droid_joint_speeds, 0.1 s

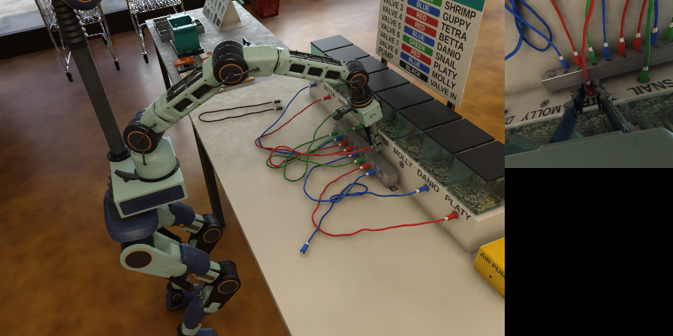R joints 27 50 17 63 -9 52 -14, 719 -193 100, 32 0 -95, -1 100 0, 22. Torso joints 272. Base. Camera 71 -1128 929, 19 75 -63, 94 -32 -10

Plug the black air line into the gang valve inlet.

[0.00, -0.02, 0.00, 0.02, 0.00, 0.00, 0.00, 0.79, 0.000, 0.000, 0.000, 0.00]
